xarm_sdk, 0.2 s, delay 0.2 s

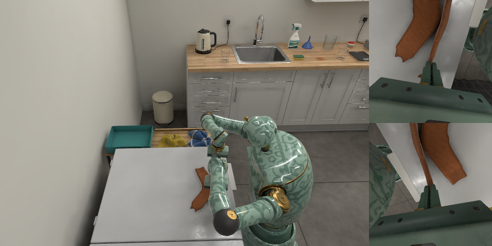R 357 -86 151, -1 -1 -100, 100 -4 -1, 4. L 369 130 149, -1 0 -100, -100 6 1, 3. Base. Camera 446 945 1238, 7 -79 -61, -100 -8 -1
right.set_servo_cartesian([357.3, -86.3, 150.6, -179.7, 0.3, 87.5])
right.set_gripper_position(29)
left.set_servo_cartesian([369.4, 129.8, 148.7, 179.7, 0.1, -93.3])
left.set_gripper_position(22)
base.move(0.0, 0.0, 0.0)

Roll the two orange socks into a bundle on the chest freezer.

right.set_servo_cartesian([401.6, -88.2, 135.3, -174.4, 0.1, 87.5])
right.set_gripper_position(45)
left.set_servo_cartesian([413.7, 126.7, 133.5, 174.9, -0.2, -93.2])
left.set_gripper_position(0)
base.move(0.1, 0.2, 0.0)
